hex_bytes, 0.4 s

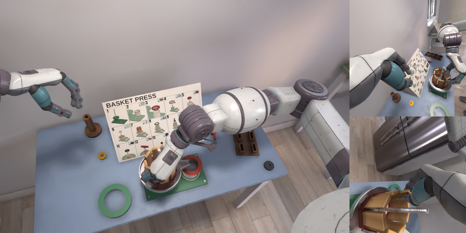R -57 781 297, -44 88 18, -47 -5 -88, 5, tips 21 45 153, 30 69 155, 6 70 155. L -288 555 400, 33 94 -11, -52 8 -85, 16, tips 22 -40 153, 30 -76 155, 6 -76 154. Base. Camera 1018, 2 83 56, 100 -3 0

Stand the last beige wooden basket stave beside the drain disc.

8477F3897800800800FFF800800800800800800800800800800800800800800800DC1800800800800800800800800800800800800
